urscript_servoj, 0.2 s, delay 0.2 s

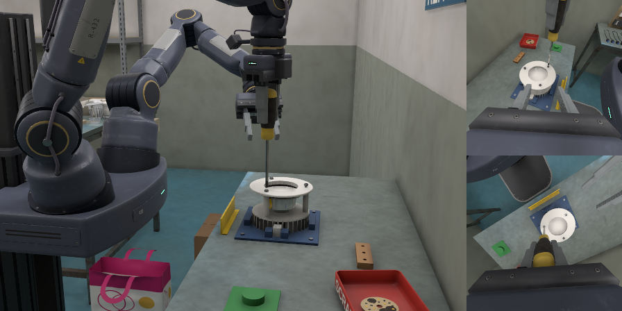R joints -23 30 15 89 -24 75 -110, 432 -25 250, 0 0 -100, 42 91 0, 29. L joints 72 41 75 122 -9 34 -76, 405 128 182, 22 -79 -57, -96 -27 0, 52. Torso joints 505. Base. Camera 543 -1013 415, -17 95 -24, 98 18 0
servoj([-0.3970, 0.5250, 0.2539, 1.5579, -0.4240, 1.3085, -1.9207]) # right
rq_move(188) # right
servoj([1.2554, 0.7127, 1.3095, 2.1272, -0.1512, 0.5927, -1.3283]) # left
rq_move(134) # left
set_torso([0.505])
set_base([0.000, 0.000, 0.0000])

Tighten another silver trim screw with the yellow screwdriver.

servoj([-0.4641, 0.5287, 0.1503, 1.5751, -0.3853, 1.2668, -1.4334]) # right
rq_move(255) # right
servoj([1.2546, 0.7133, 1.3087, 2.1262, -0.1514, 0.5931, -1.3283]) # left
set_base([0.000, 0.000, 0.0001])
